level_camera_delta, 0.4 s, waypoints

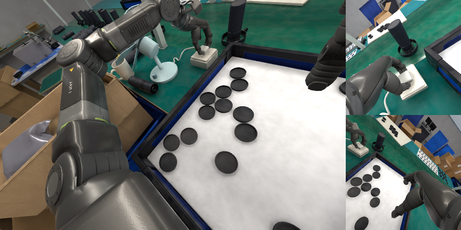R 137 95 119, 0 100 0, 67 0 74, 96, tips 15 -12 123, 21 106 124, 4 106 125, -13 107 122, -28 104 102. L 46 308 508, 10 99 -11, -72 -1 -70, 29, tips 17 -24 124, 25 -68 125, 8 -68 125, -10 -43 56, -22 -42 51. Camera 372, -25 82 51, 96 29 0

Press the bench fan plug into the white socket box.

R499500500 L500499499500500500501t500501500i500499500m500499500r500501500l500500500
